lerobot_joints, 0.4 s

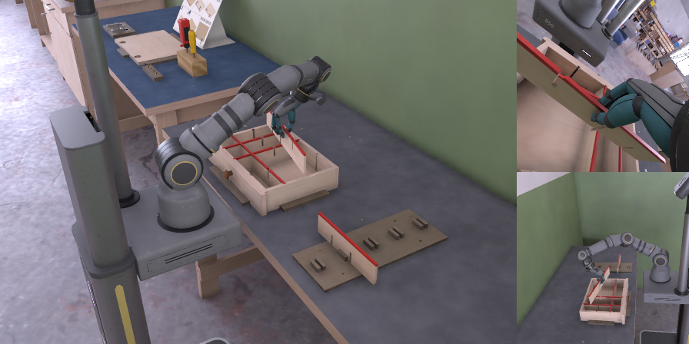R joints 7 55 46 61 -10 103 -131, 454 160 997, -1 -2 -100, -96 28 0, 1, tips 14 32 105, 21 45 106, 6 47 105. Torso joints 573. Base. Camera -289 -1119 1778, 38 76 -53, 88 -47 -4
{"j1.pos": 7.4, "j2.pos": 55.0, "j3.pos": 45.8, "j4.pos": 60.8, "j5.pos": -9.7, "j6.pos": 103.0, "j7.pos": -130.7, "grip.pos": 2, "thumb_x.pos": 13.5, "thumb_y.pos": 31.6, "thumb_z.pos": 104.8, "index_x.pos": 20.6, "index_y.pos": 44.7, "index_z.pos": 105.7, "middle_x.pos": 6.0, "middle_y.pos": 46.5, "middle_z.pos": 104.8, "t1.pos": 573.4, "forward.pos": 0.0, "left.pos": 0.0, "turn_left.pos": 0.0}

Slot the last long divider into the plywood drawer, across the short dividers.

{"j1.pos": 0.4, "j2.pos": 58.8, "j3.pos": 45.9, "j4.pos": 56.0, "j5.pos": -14.1, "j6.pos": 106.2, "j7.pos": -135.7, "grip.pos": 0, "thumb_x.pos": 17.0, "thumb_y.pos": 43.7, "thumb_z.pos": 100.7, "index_x.pos": 18.0, "index_y.pos": 35.9, "index_z.pos": 102.0, "middle_x.pos": 5.3, "middle_y.pos": 41.9, "middle_z.pos": 103.0, "t1.pos": 573.5, "forward.pos": 0.1, "left.pos": 0.1, "turn_left.pos": 0.0}
